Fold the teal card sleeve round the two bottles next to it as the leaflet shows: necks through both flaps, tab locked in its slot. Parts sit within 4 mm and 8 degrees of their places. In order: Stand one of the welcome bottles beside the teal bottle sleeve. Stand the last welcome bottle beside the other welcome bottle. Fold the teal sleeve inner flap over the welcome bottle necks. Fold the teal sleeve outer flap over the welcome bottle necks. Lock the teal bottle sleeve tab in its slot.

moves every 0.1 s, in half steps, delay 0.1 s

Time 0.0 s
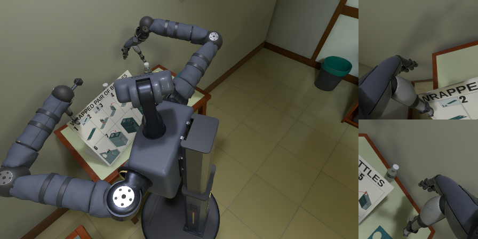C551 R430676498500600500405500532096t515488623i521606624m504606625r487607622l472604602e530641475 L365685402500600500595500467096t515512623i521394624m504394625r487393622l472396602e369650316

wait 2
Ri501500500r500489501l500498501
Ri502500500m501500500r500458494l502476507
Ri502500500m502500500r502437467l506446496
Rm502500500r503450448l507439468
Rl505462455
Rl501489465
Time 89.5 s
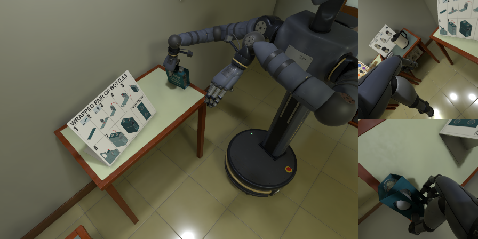C551 R483716525515578561451559436030t516515607i516578608m506543574r490540566l478539559e549677556 L532654402500600500586500551096t515512623i521394624m504394625r487393622l472396602e600619350

Rt500503500i501496499m500500499r500500499l501500499
Rt500506499i501493498m500500497r500500497l501500497
R500502500500496500500t500509499i501490498
R500502502500494500500t500510498m500500497r500500497l501500497
Rt501510498i501491498m500500497r500500497l500500498
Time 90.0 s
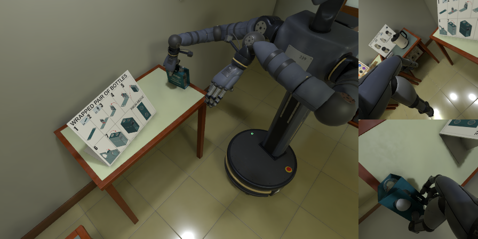C551 R483717525514578561452559436023t516520607i517572606m506543571r491540563l479539557e549677556 L532654402500600500586500551096t515512623i521394624m504394625r487393622l472396602e600619350

R500502500498498502500i501496499m500500497l500500498
Rt501501500i500499501m500500497r499500497l500500498
R500502498496500503500t501501500i500499501m500500497r499501498l500501499
R500504500494500503500m500501498
R500504500494500503500t501503500i500498500
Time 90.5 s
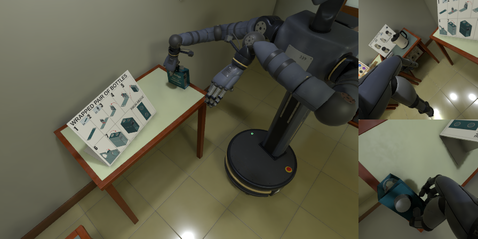C551 R483717525511579560451557434015t516525606i517567607m506544567r490540559l479540554e550677557 L532654402500600500586500551096t515512623i521394624m504394625r487393622l472396602e600619350

R500504500496500503500t501501500i500499500m500500502r500500501l500500501
R500504500496500503500i500501500m500499505r500500504l501499502
R500506498t501499501i500502501m500500506l501498503
Rt501500501i500501501m500500506r500500506l500499505
R498506498r500500504
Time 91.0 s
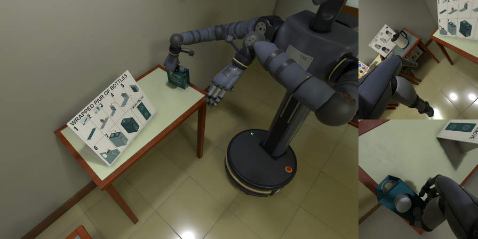C551 R483717524510581557450554432016t517525606i517568607m506544572r490540563l479539557e551677558 L532654402500600500586500551096t515512623i521394624m504394625r487393622l472396602e600619350

R500508498498500500500t500503499i500497499m500500501r500500502l500501501
R500508500498500502500t500504499i500496498m500500497r500500498l501501498
R500508502498500502500r500500497
R500506502496500503500m500500497r500500497l500500498
R502504502494500503500t501503500i500498500m500500498r500501498l500500498
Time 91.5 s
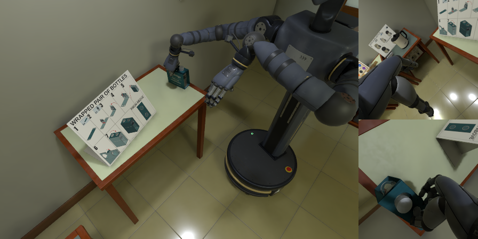C551 R482718524509582556450552431013t517527605i518566606m506544571r490540563l479540557e552678559 L532654402500600500586500551096t515512623i521394624m504394625r487393622l472396602e600619350

R502504502491500505500r500501498
R503506504489500508500m500500499
R503506504491500507500
R503506504493500505500
R500504502t501504499i501496499m500500499
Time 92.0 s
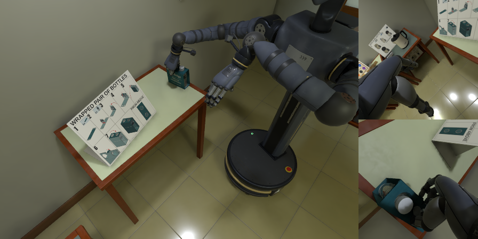C551 R483719525503587549447543427011t517528606i518565607m506544569r490541561l479539556e557678562 L532654402500600500586500551096t515512623i521394624m504394625r487393622l472396602e600619350

Rt501505499i501496499r500500499l500501499
Rt501505499i501496499m500500498r500500498
Rt501506499i500496499l500501498
Rt501506499i500495499m500500498r500501498
Rt501506499i501494498m500501498
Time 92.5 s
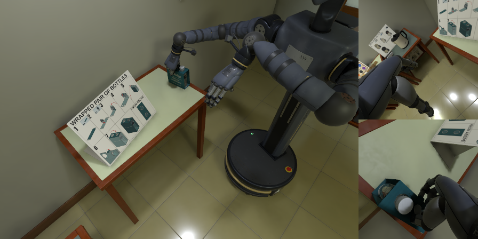C551 R483719525503587548447542427006t517532605i518562607m506544567r490541559l478541554e557678562 L532654402500600500586500551096t515512623i521394624m504394625r487393622l472396602e600619350

Rt501506499i501493498m500501498r500501498l500501498
Ri501495498m500501498r500501498
Rt501503500i500497499m500500498
Rt501501501i500499500
Rt501499501i500500501m500500501l501499501
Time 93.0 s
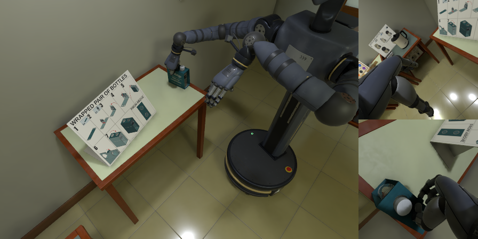C551 R483718524503588548447542427002t517535604i518560606m506545564r490543557l478542552e557678562 L532654402500600500586500551096t515512623i521394624m504394625r487393622l472396602e600619350

Rt501500501i500499500m500500502r500499501
R500506502496500503500t501499502i500500501m500499503r500499502l501499502
R500506502493500505500i500501500m500499505l501498503
R502508502491500505500t500497502i500502500m500500506r500499506l500499505
R502510502491500505500i500501500r500499504
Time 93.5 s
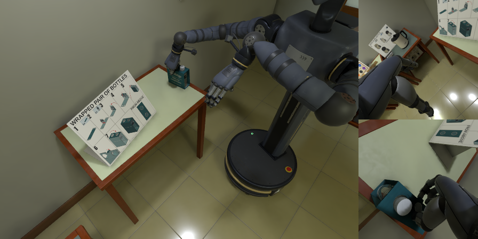C551 R483718524501589545445538425002t517535604i518560607m506544568r490542559l479539554e559680563 L532654402500600500586500551096t515512623i521394624m504394625r487393622l472396602e600619350

R503510504491500507500t501497503m500501503l500500503
R503510504489500508500t501498503m500500502r500500502l500500502
R503510504493500505500t501498504m500500502
Rt501497505r500500502l500500501
Rm500500501
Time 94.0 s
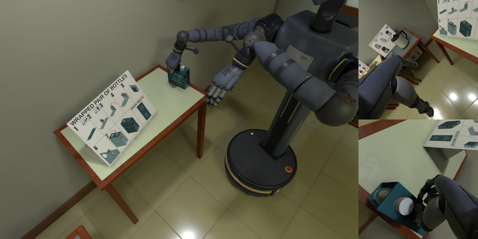C551 R483718524495592538443529423004t517534604i518562608m506544573r490541564l478539559e563682564 L532654402500600500586500551096t515512623i521394624m504394625r487393622l472396602e600619350

Rt502497505r500499501
Rt502494505i499503500
R501510504t502491506i499504500
R501504504t502491505
R501498504
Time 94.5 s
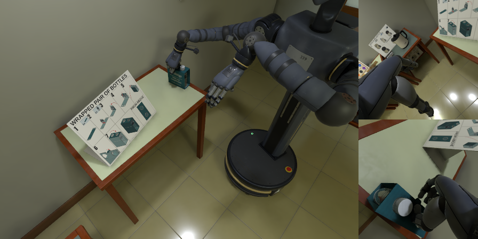C551 R483718524495592538443529423010t517529608i518565608m506544574r490540566l478539559e563682564 L532654402500600500586500551096t515512623i521394624m504394625r487393622l472396602e600619350

R498494502t502496501
R500488500
R500484500t500500499
Rt500502498
R500496500t499504498
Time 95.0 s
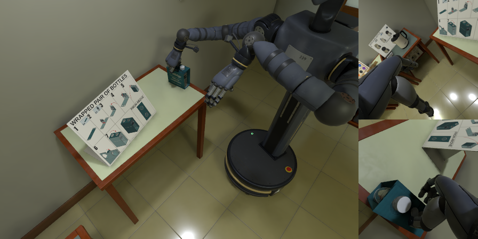C551 R483715525495592538443529423016t519524609i517565608m506544574r490540566l478539559e563681564 L532654402500600500586500551096t515512623i521394624m504394625r487393622l472396602e600619350

Rt499504498
hold
Rt499501499i500501500
R505504505
R508510511t500498500i500502500
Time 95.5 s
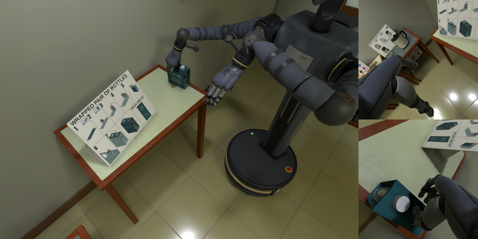C551 R483715525495592538443529423012t518528607i517566608m506544574r490540566l478539559e563681564 L532654402500600500586500551096t515512623i521394624m504394625r487393622l472396602e600619350

R507512509t500498500
R502508502t500497500i500502500
R497510496i499504501
R497512494t499498500i499505501
R495512493t499498500i499507502
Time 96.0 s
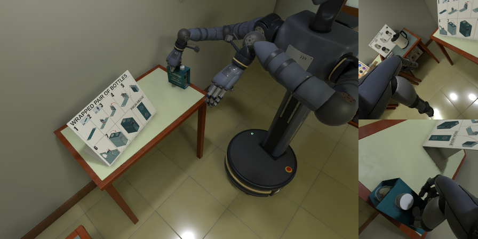C551 R483717526495592538443529423015t518525606i518566606m506544574r490540566l478539559e564682564 L532654402500600500586500551096t515512623i521394624m504394625r487393622l472396602e600619350

R495512491t499498500i498508503
R495512491t500497500i498510503
R493506493t500497500i499504501
R495500495t500496500i500500499
R497498496t500496500i500499499
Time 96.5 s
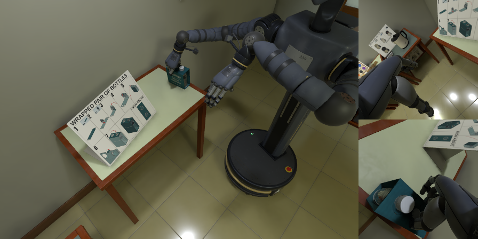C551 R482718524496592538443529423024t517521606i516576608m506544574r490540566l478539559e562682563 L532654402500600500586500551096t515512623i521394624m504394625r487393622l472396602e600619350

R500496498t500496500
R500494498t500497501i500501500
R500494500t500497500
R500494500i500502500
R502492502i500501500
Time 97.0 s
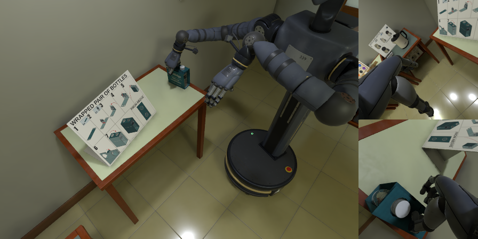C551 R482717523495592538443529423029t516516607i516576608m506544574r490540566l478539559e562681563 L532654402500600500586500551096t515512623i521394624m504394625r487393622l472396602e600619350

R503492504498500500500i500501500
R503492504496500503500
R503490504495500505500
R505490507489500508500
R507488509483500511500t500501500
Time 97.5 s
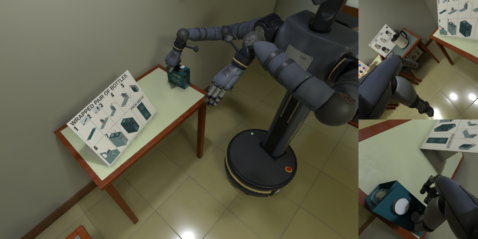C551 R482715524493593535443525422029t516516607i516577608m506544574r490540566l478539559e565683564 L532654402500600500586500551096t515512623i521394624m504394625r487393622l472396602e600619350

R510488511482500513500
R510486513480500515500
R510488515476500516500
R511490517474500518500t500501500i500499500
R513490518473500518500
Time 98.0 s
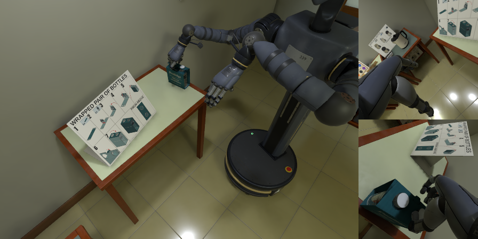C551 R484711527479597515441500419028t516517607i516577608m506544574r490540566l478539559e577693562 L532654402500600500586500551096t515512623i521394624m504394625r487393622l472396602e600619350

R515488520473500520500t500502500i500498500
R515490520473500520500t500503499
R515492520471500521500t500501500i500498500
R513494520471500521500t500502499i500498499
R513496520471500521500t501500500i500498500
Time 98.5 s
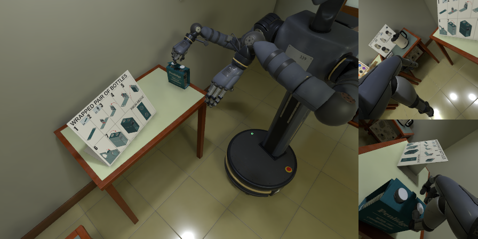C551 R488708532458590487445464425024t516520606i516574607m506544574r490540566l478539559e590704555 L532654402500600500586500551096t515512623i521394624m504394625r487393622l472396602e600619350

R513496520473500520500t501504500i501496500
R513498518473500520500t500501500i500498500
R512498514474500518500t500499500i500499500
R510500513478500516500t500504500i500495500
R507502509482500513500
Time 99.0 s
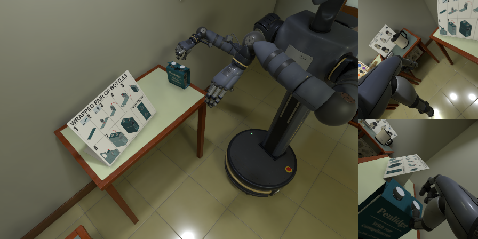C551 R490707535444577468453439436021t517521606i517571607m506544574r490540566l478539559e596712545 L532654402500600500586500551096t515512623i521394624m504394625r487393622l472396602e600619350

R505504507487500508500
R503502504493500505500t501503500i501497500
Ri500498500
Rt500502500
hold
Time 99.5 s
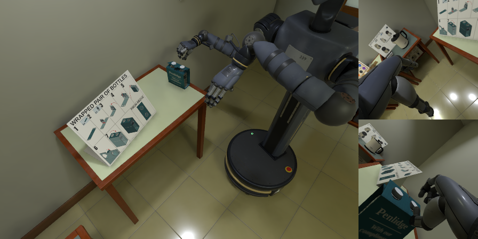C551 R491707536440570462457431441012t517528606i518565607m506544574r490540566l478539559e597713543 L532654402500600500586500551096t515512623i521394624m504394625r487393622l472396602e600619350

Ri500498499
R500506500496500503500t500498500i500500499
R500512498489500506500t499493501i499506500
R500522498481500511500t498490501i498512501
R497528496478500516500t498491500i498511501
R495528493478500518500
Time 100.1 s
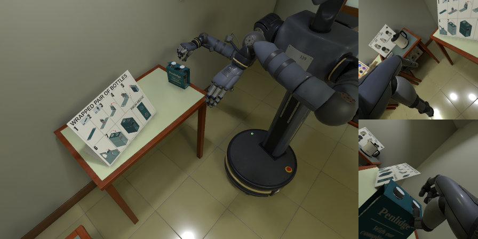C551 R491710536435562456462423448023t516520607i517573608m506544574r490540566l478539559e596717536 L532654402500600500586500551096t515512623i521394624m504394625r487393622l472396602e600619350

R490522487480500515500t501498500i500502500
R490514487485498510500
R492508489491500505500t501500500
R494504489496500503500
R494502489
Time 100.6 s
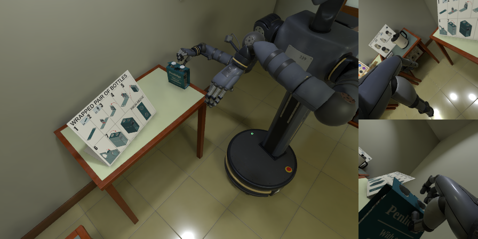C551 R488714533430548448470413460028t516517607i516577608m506544574r490540566l478539559e593719529 L532654402500600500586500551096t515512623i521394624m504394625r487393622l472396602e600619350

R495500493
hold
hold
hold
hold
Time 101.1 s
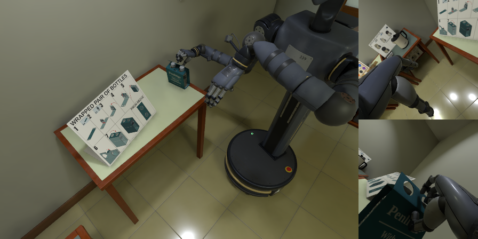C551 R488714531430548448471413460028t516517607i516577608m506544574r490540566l478539559e592719529 L532654402500600500586500551096t515512623i521394624m504394625r487393622l472396602e600619350

hold
hold
R503498504t500501499
R507496509i500499499
R508496511502500500500t500501500i500499500
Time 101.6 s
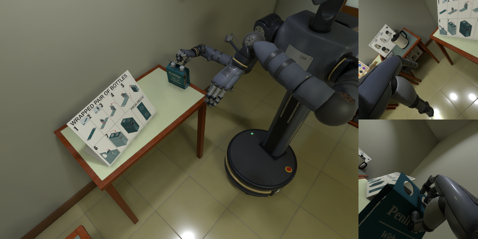C551 R488714532430548448471413460028t516517606i516577608m506544574r490540566l478539559e593719529 L532654402500600500586500551096t515512623i521394624m504394625r487393622l472396602e600619350

R508494511504500497500t500502500
R507490509504500497500t500503500i500497500
R505488507505500495500t501506499i501494498m500500497r500500497l501500498
R505486505507500495500t501508498i502491497
R505484503509500495500i501494499m500500497r500500497l501501497
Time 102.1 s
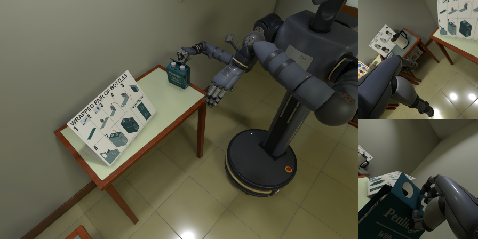C551 R490712535431553450468416456020t517522606i517571606m506544572r491540564l479539558e594718533 L532654402500600500586500551096t515512623i521394624m504394625r487393622l472396602e600619350

R502484502509500495500t500506499i500495499m500500497r500500497
R500486502509500493500t500507499i500495499m500500497l500500498
R500486502511500492500t501506499i501495499m500500497r500500497l500500498
R500486500513500492500t501499502i500499503m500499506r499500505l500499504
R502486500513500490500t500496502i499502503
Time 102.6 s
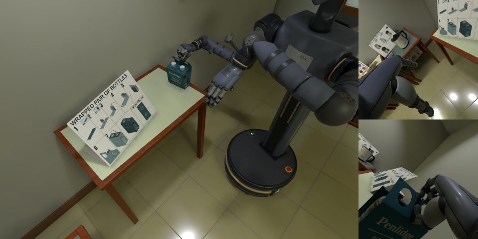C551 R490708535436563456462424447006t518532604i518563605m506544569r490540561l479540556e596716538 L532654402500600500586500551096t515512623i521394624m504394625r487393622l472396602e600619350

R502484502513500490500t500499501i500499501m500500504r500501504l500500503
Rt500501501i500500501m500501501r500501501l500500501
Rt500502499i500497499
R500500500502500500500t500500501i500500501r500500501
hold
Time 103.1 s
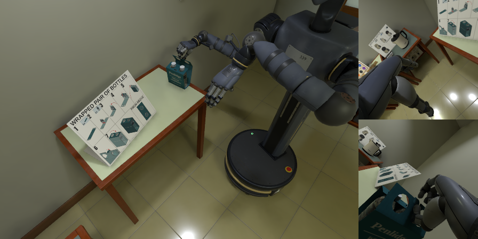C551 R491706536439568460459429443007t518531606i518563607m506544574r490540566l479539559e596714542 L532654402500600500586500551096t515512623i521394624m504394625r487393622l472396602e600619350

hold
hold
R500504500496500503500t500501500
R500506500
R500506500
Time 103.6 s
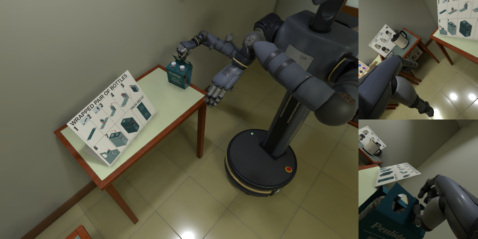C551 R491707536438567459459428444007t517531607i518563608m506544574r490540566l479539559e596714541 L532654402500600500586500551096t515512623i521394624m504394625r487393622l472396602e600619350

R500504500
R500504498507500495500
R497504496515500490500t500499500
R498502498518500487500
R500502498522500484500
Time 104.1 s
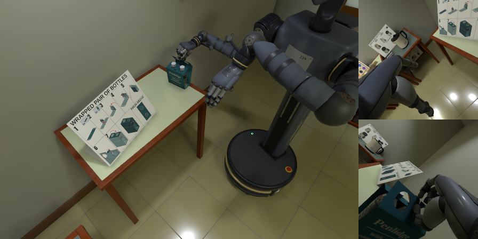C551 R490708536442573464456434439007t517531606i518563608m506544574r490540566l479539559e596712545 L532654402500600500586500551096t515512623i521394624m504394625r487393622l472396602e600619350

R498500498524502482500
R498500498524502482500
R499500496526500482500
R499498496526500482500
R500500498524500482500
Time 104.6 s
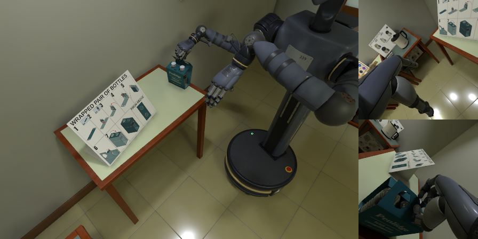C551 R491709536455588483446458427007t517531607i518563608m506544574r490540566l479539559e594705555 L532654402500600500586500551096t515512623i521394624m504394625r487393622l472396602e600619350

R500500498524500484500
R498500498524500484500
R498500498522500484500
R500502498522500482500
R500502498522500484500
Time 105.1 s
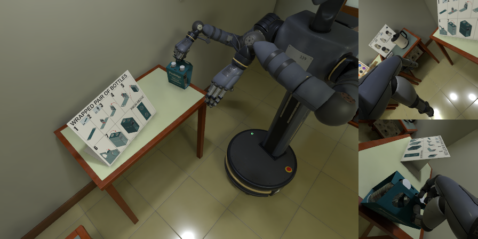C551 R491710536470595503441484420008t517531607i518563608m506544574r490540566l479539559e588696563 L532654402500600500586500551096t515512623i521394624m504394625r487393622l472396602e600619350

R500504498520500487500
R500506500516500487500
R500506500513500490500t500501500
R502506502509500493500t500504500i500496500
R505504503502500500500t500504498i500496498r500500499
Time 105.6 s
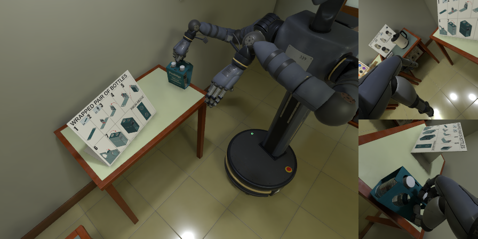C551 R491711537481597518441504420007t517531607i518563608m506544574r490540566l479539559e583690567 L532654402500600500586500551096t515512623i521394624m504394625r487393622l472396602e600619350

R507504505495500505500i501496497m500500497r500500497l500500498
R505502505493500505500t501504498i501495497
R503502504m500500497r500500497l501500497
R502502502t501505498i501494497m500500497r500500497
Rm500500497r500500497l501501498
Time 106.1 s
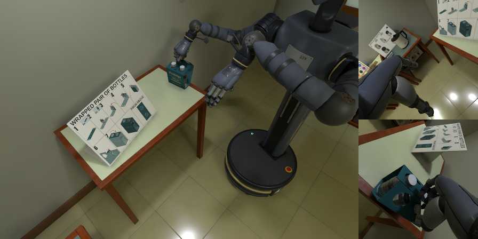C551 R492712538479597516441501419007t517532606i518563608m506544571r490540563l479539557e586692566 L532654402500600500586500551096t515512623i521394624m504394625r487393622l472396602e600619350

Rm500500497r500501498l500501498
R500500500502500500500r500501498
Rl500501499
hold
hold
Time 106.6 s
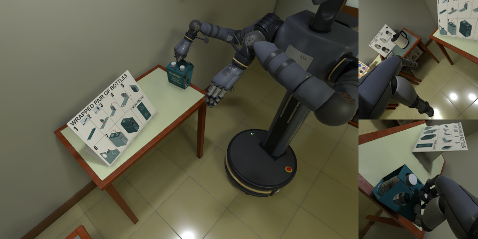C551 R492712538480596517441502419006t517532605i518563608m506544567r490541560l479541554e586692566 L532654402500600500586500551096t515512623i521394624m504394625r487393622l472396602e600619350

hold
R502504502507502495500t502505499i501493497m500500499r499501499l500500499
R507506505516502487500
R507508507518502485500
R505508507518502487500t502507498i502492496m500500499r500501499
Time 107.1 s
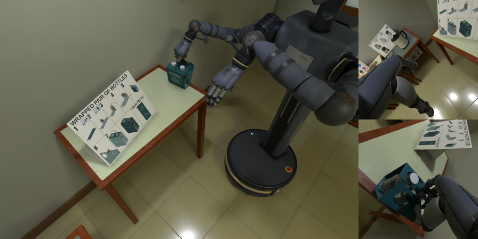C551 R493712539486596524441511420006t517532606i518562608m506544566r490542559l478541553e583688568 L532654402500600500586500551096t515512623i521394624m504394625r487393622l472396602e600619350

R505508507519500489500
R505506505517500489500t502508497i502492495m500501498r500501498l500500499
R505508505514500488500t501507498i500495498m500501498
R505508505515500490500t500502500i499500501r500500499
R505508505515500490500i499500501m500500501r500500501
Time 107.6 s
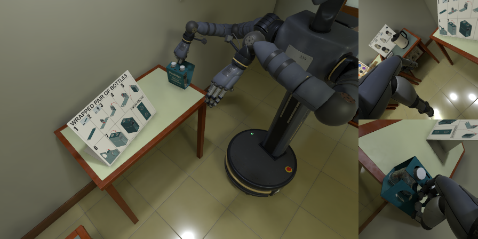C551 R495714542497592539443530424000t518538604i519556605m506545564r490543557l478541552e578682571 L532654402500600500586500551096t515512623i521394624m504394625r487393622l472396602e600619350

R505506505513500490500t500502500i500498500
R503502504507500495500t501503499i501497499
Rt501504499
Ri500497500m500500499r500500499
Rt500502500i499499500l501501499
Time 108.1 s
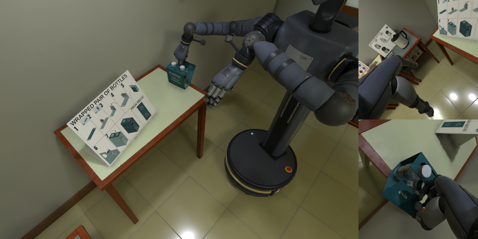C551 R496715543502589546445539426000t518539605i519555606m506545565r490543558l478541552e576679571 L532654402500600500586500551096t515512623i521394624m504394625r487393622l472396602e600619350

Rt500501500l501500500
Rt500501500i500500501m500500501r500500501
R498502500493500505500t500500499i500499500m500500501r500500501l500500501
R498502500485500510500t500499500i500501500
R500502500485500510500t500498500i500502499
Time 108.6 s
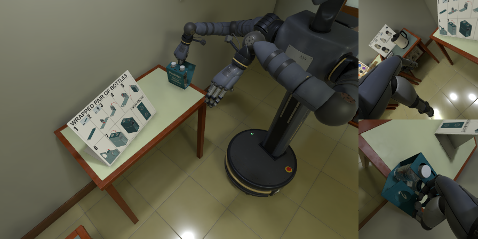C551 R496715542499591542444535425000t518538606i519555607m507545565r490543558l478541552e578682571 L532654402500600500586500551096t515512623i521394624m504394625r487393622l472396602e600619350

R500500500487500510500t500501500i500500499r500500499
R500500500491500507500t500499500i500501500
Rt500495500i499505500r500499500l500499500
R498500500498500500500t500493501i499507501m500500502r500498504l500498503
Rt500493501m500499507r500499504l500499503
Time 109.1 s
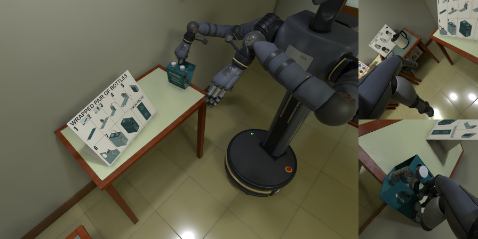C551 R495715542493594534442524422005t518532606i518561607m507545566r490541559l478540553e582685570 L532654402500600500586500551096t515512623i521394624m504394625r487393622l472396602e600619350

R500500500t500495501i500502501m500499507r500499503
Rm500500505r500500502l501500502
Rm500500503r500500502
Rr500500502l500500502
Rt500501499r500500502l500500502
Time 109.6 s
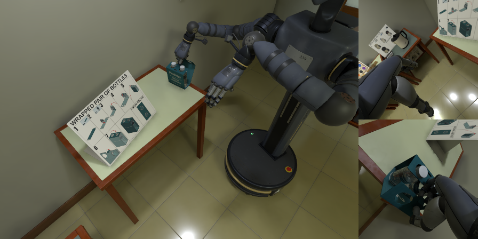C551 R495715542493594534442524422011t518527607i518563608m507544573r490541563l479540557e582685570 L532654402500600500586500551096t515512623i521394624m504394625r487393622l472396602e600619350

Rt500502499r500500502
Rt500503499r500500502
Rt499501499i499502500m499500501l501500501
R499500496498500502500
R497498492t499499499i499503500
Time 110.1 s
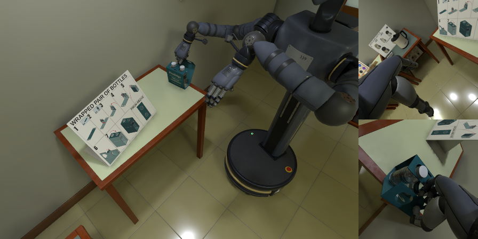C551 R495715542493594534442524422011t517528606i518564608m506544574r490541566l479540559e582685569 L532654402500600500586500551096t515512623i521394624m504394625r487393622l472396602e600619350

R495494491496500503500
R492492489494500503500t500498500i500502500
R490492485495500505500
R487490482493500505500t501498500i500502500
R485490480493500505500
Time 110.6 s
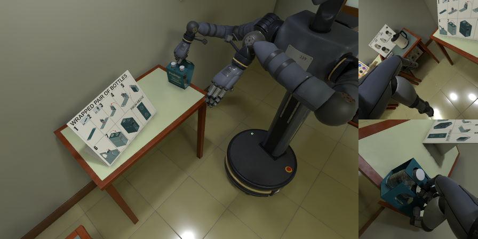C551 R493714539490595530441519421014t517526606i518567608m506544575r490541566l479540559e580686569 L532654402500600500586500551096t515512623i521394624m504394625r487393622l472396602e600619350

R485492480493500505500
R485492480493500505500
R487494480495500505500i500501500
R487494480497500505500m501500500
R487496482t500499501
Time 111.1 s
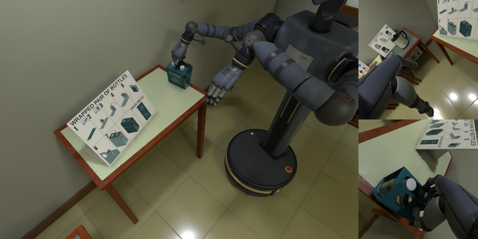C551 R489712533486596525441512420016t517525606i517569608m506544575r490541566l479540559e578687567 L532654402500600500586500551096t515512623i521394624m504394625r487393622l472396602e600619350

R490498485
R490500487i499501500
R492500489t499499500
R495500493502500498500
R497500496
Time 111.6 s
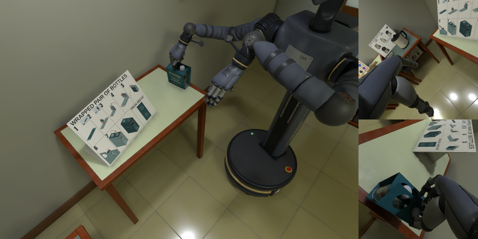C551 R486711529486596524441511420018t517524607i517570608m507544575r490541566l479540559e574685567 L532654402500600500586500551096t515512623i521394624m504394625r487393622l472396602e600619350

hold
hold
R500498500491500507500
R500496500482500513500t500501500i500499500
R502496502480500513500
